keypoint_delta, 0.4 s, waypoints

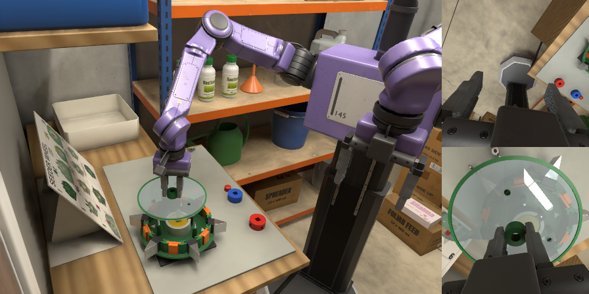R -96 616 757, 0 100 1, 100 0 -3, 30. L 282 348 466, 0 100 0, -79 0 61, 94. Base. Camera 770, 4 52 85, 100 -7 0

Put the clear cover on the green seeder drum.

R520511468530499496471499498 L500500500 B500500500
